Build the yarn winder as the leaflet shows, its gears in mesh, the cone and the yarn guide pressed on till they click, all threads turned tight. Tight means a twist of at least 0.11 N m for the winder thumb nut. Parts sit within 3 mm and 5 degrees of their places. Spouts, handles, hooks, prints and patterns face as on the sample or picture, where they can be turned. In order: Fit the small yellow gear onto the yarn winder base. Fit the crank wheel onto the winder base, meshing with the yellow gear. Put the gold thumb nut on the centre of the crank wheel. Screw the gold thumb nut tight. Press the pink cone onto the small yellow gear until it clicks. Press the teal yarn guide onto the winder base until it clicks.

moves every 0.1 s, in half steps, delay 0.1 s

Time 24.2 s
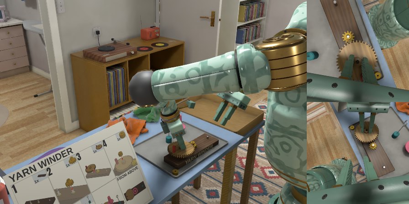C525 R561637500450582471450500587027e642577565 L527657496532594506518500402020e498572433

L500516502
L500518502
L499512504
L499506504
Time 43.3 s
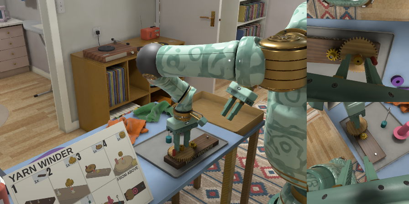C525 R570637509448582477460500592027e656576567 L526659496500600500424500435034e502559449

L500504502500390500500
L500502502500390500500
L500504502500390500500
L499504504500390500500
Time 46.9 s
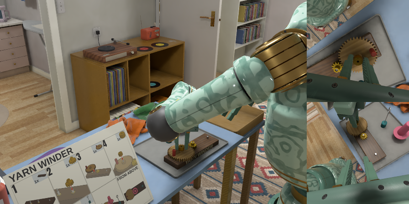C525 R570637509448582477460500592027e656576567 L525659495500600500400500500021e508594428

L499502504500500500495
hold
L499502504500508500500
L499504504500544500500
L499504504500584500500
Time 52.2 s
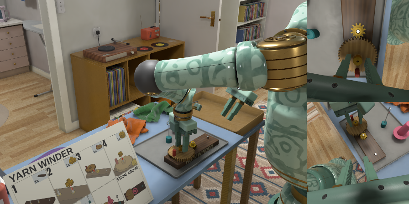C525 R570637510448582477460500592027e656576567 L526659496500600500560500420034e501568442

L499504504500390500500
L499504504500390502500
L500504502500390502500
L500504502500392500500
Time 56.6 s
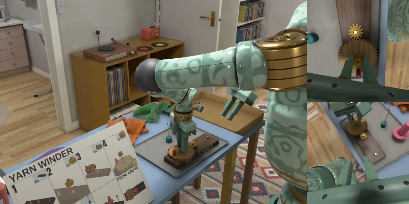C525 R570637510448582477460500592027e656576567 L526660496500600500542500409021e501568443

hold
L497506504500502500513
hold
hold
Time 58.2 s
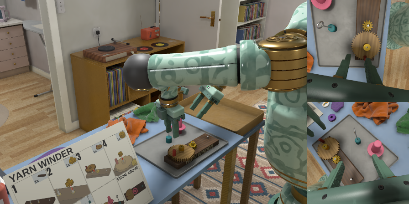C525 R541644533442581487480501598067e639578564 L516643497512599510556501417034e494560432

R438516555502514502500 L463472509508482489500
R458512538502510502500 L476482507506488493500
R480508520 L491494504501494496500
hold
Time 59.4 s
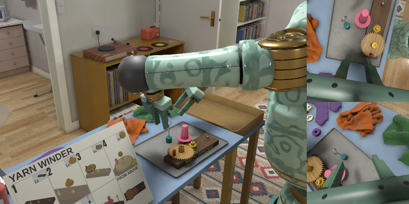C525 R528646542439579493487500599067e629580561 L508636499519597518568500427034e492559425

R514480433498470500500
R516498424500464500500
R515520426500466500500
R512528443498474500500
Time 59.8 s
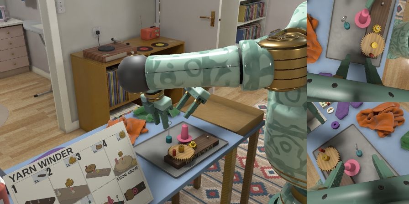C525 R530643528442579480466500594067e629578562 L508636499519597518568500427034e492559425

R506524462498482500500
R504516482
hold
hold
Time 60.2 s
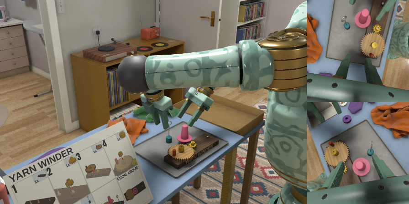C525 R532647520445579473457500590067e627580560 L508636499519597518568500427034e492559425

hold
R499514504500500500477
R499528504
R499548504
R499560504
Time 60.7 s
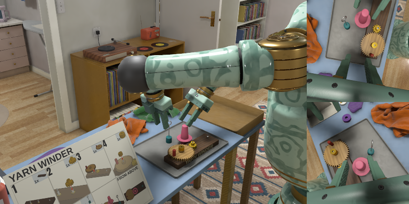C525 R532649520445579474457500590044e627581559 L508636499519597518568500427034e492559425

R499564504
R499558504
R499542504
R499526504
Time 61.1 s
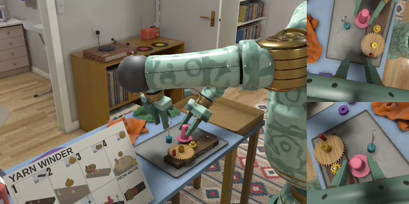C525 R532661520445579473457500590044e625587555 L508636499519597518568500427034e492559425

R499512504
hold
hold
R499504506500500500460
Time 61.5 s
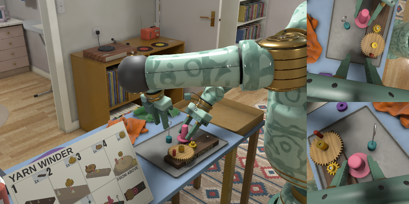C525 R532664520445579474457500590044e625589554 L508636499519597518568500427034e492559425

R499504506500500500460
R499504504500500500469
hold
hold
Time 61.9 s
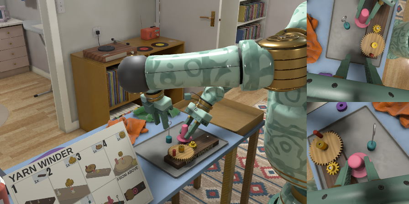C525 R532664520445579474457500590030e625589554 L508636499519597518568500427034e492559425

hold
R499496504
R499486504
R500468500e491478513
R504452493
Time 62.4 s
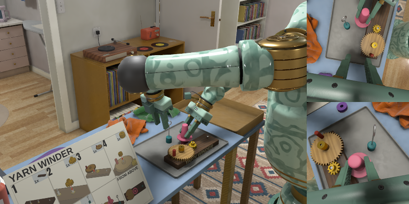C525 R532662520445579474457500590030e626588555 L508636499519597518568500427034e492559425

R510438482
R514434470
R519452457
R520476451
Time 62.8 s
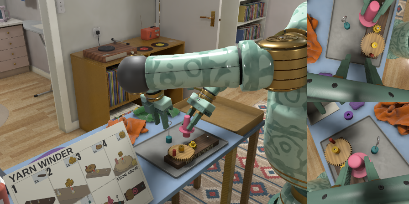C525 R534650516445579474457499590030e627582559 L508636499519597518568500427034e492559425

R519504457
R515522468
R508526481
R504518493
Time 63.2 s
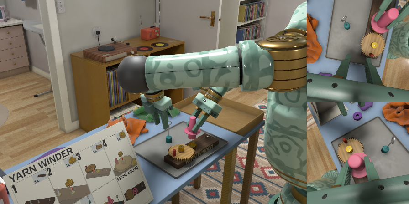C525 R538648507445579474457500590030e629584558 L508636499519597518568500427034e492559425

R500510500
hold
hold
hold
R502504502
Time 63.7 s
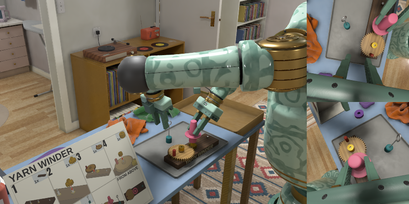C525 R538650505445579474457500590030e628586557 L508636499519597518568500427034e492559425

R500506502500500498500
R496508501504500493500
R494508499505500487500
R496508501504500489500
R500508502
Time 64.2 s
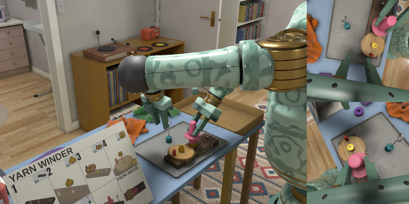C525 R537651505449582475457500590030e625585557 L508636499519597518568500427034e492559425

R503506505
R503506505500500502500
R503508505497500505500
R503508505494500509500
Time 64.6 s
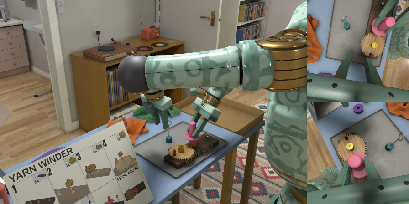C525 R538652505450583476457500590030e625585557 L508636499519597518568500427034e492559425

R503512505496500509500
R501514504497498505500
hold
R499506504
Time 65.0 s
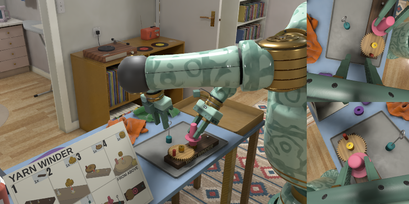C525 R538654505446580474456500590030e628588556 L508636499519597518568500427034e492559425

hold
hold
R500510502
R498518502
R500526502
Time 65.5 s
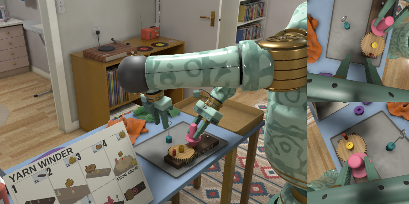C525 R538654505445579473456500590030e628588556 L508636499519597518568500427034e492559425

R498532502
R498536502
R498540502
R498542502
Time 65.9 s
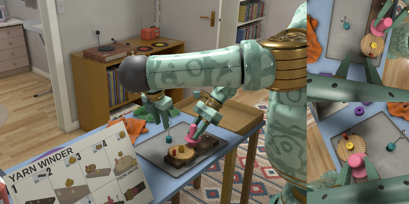C525 R538654505445579473456500590030e628588556 L508636499519597518568501427034e492559425

R499538504501500496500
R499524504
R501510504
R501502504e482492498
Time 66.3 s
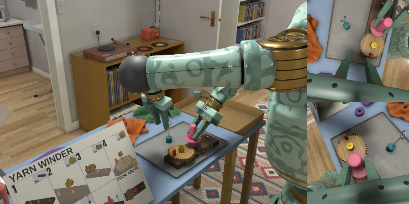C525 R538654505444578473456500590030e629588556 L508636499519597518568500427034e492559425

R502496502
hold
R501498504
hold
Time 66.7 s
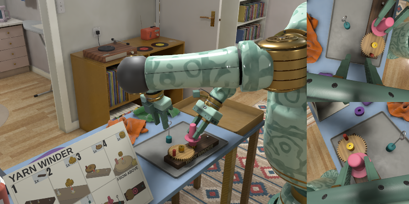C525 R538654505445579473456500590030e628587557 L508636499519597518568500427034e492559425

hold
R501506504
R501510504500500498514
hold
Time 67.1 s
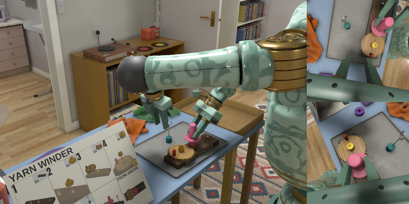C525 R538654505445579473456500590033e628587557 L508636499519597518568500427034e492559425

R500506502
hold
R499502504 L500502502500498500500
R505494507 L498500502502496498500
